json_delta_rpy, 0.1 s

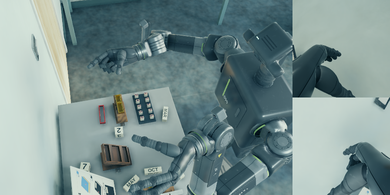R 529 -144 569, 63 77 13, 77 -59 -25, 72, tips 15 -12 123, 15 105 124, 6 43 75, -10 40 66, -21 38 62. L 508 282 751, 96 -24 11, -23 -97 -8, 96, tips 15 12 123, 21 -106 124, 4 -106 125, -13 -107 122, -28 -104 102. Base. Camera 562 520 1354, -16 -54 -82, -97 23 3

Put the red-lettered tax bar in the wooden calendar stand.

{"right": {"position": {"x": -0.6, "y": 3.4, "z": -2.2}, "rotation": {"roll": 0.0, "pitch": 0.3, "yaw": 0.7}}}
